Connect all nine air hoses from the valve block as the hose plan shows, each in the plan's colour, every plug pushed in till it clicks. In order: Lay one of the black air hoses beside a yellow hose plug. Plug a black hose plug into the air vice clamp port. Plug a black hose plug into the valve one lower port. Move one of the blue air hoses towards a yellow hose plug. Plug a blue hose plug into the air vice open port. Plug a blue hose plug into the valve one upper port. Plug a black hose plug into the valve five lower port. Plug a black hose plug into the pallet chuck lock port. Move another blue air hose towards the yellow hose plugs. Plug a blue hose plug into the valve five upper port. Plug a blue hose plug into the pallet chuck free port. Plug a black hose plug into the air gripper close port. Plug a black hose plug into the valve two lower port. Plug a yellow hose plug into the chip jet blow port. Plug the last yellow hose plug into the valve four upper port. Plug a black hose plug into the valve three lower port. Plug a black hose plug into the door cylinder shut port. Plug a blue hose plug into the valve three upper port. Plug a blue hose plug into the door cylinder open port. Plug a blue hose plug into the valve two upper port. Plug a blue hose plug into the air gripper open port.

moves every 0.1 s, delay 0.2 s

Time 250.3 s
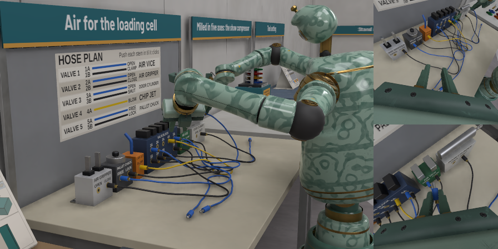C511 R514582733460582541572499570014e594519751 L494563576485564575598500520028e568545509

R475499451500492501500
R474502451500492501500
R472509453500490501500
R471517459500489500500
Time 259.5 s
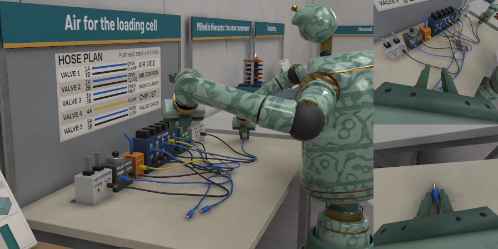C511 R572626812511582556598500480020e626542770 L494563576485564575598500520028e568545509

hold
hold
hold
R500500500
R501502500
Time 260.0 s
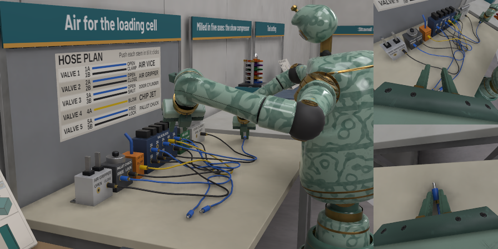C511 R572625811511582556598500480015e627542770 L494563576485564575598500520028e568545509

R501503500
R501503500
hold
hold
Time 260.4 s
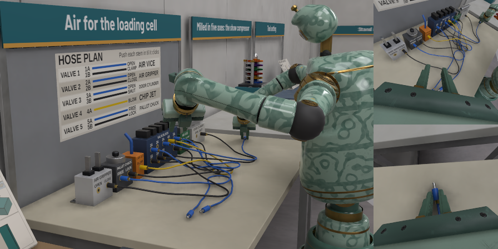C511 R572626811511582557598501480015e627542770 L494563575485564575598500520028e568545509

R501503500499500500492
R501503500499500500492
R500501500500499500493
R498493499500497500500
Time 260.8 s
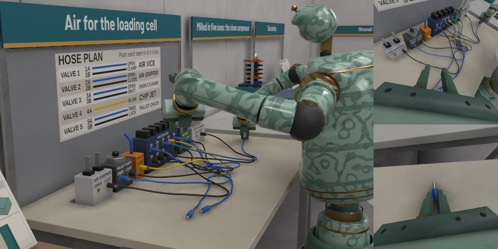C511 R572626811511582556598501480014e627542770 L494563575485564575598500520028e568545509

R495481497499495500500e505487501
R491465495499492500500
R488454493500489500500
R485450491500486500500
